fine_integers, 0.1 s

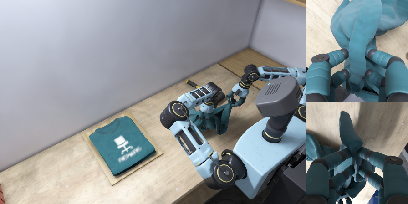R 393 -236 1082, 13 21 -97, -98 -14 -16, 1, tips 18 -10 129, 19 6 128, -19 8 128, -19 -9 129. L 432 -49 1066, 16 -3 -99, 68 -72 14, 1, tips 18 11 128, 19 -6 128, -19 -8 128, -19 10 129. Base. Camera -153 632 2049, 61 -37 -71, -56 -83 -5
39324,-23635,108209,-22003,18821,572,52,1785,-1050,12902,1857,622,12757,-1857,764,12818,-1857,-850,12881,43236,-4878,106633,28208,11421,2128,102,1807,1087,12836,1857,-635,12778,-1857,-792,12821,-1857,964,12890,0,0,0

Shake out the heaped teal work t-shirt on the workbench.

40328,-23036,111233,-21904,19100,-336,0,1859,849,11902,1857,-1906,11091,-1857,-1902,11047,-1857,1948,11078,43197,-1778,109779,27035,14100,2401,0,1868,-718,11921,1857,1913,11151,-1857,1905,11111,-1857,-1904,11086,10,-7,0
